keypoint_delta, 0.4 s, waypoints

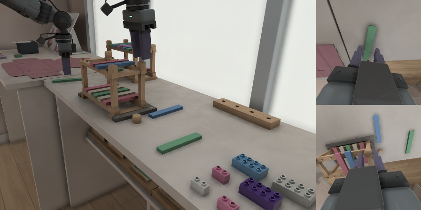R -44 126 732, 9 99 7, 61 0 -79, 32. L -388 261 1052, 0 100 0, 39 0 -92, 38. Base. Camera 308, 1 36 93, 100 -2 0

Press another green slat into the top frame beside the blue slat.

R507467489498501497498501497 L500500500 B500500500
